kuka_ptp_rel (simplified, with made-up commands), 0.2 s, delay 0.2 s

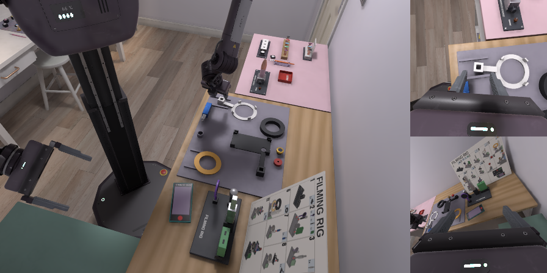R joints 94 88 -146 128 6 6 -101, 381 -164 291, 50 71 -50, 60 -70 -39, 110. L joints 8 79 -79 111 -51 -49 61, 73 449 87, -27 42 -87, 85 53 0, 52. Torso joints 938. Base. Camera 807 -78 833, -56 35 -75, 50 86 3

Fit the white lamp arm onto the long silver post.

R: PTP_REL {A1 0.29, A2 0.47, A3 0.20, A4 0.26, A5 -0.62, A6 0.02, A7 0.01}
L: PTP_REL {A1 2.03, A2 -1.35, A3 -4.37, A4 -3.69, A5 4.45, A6 1.37, A7 -2.79}
SET_torso({t1 -1.9})
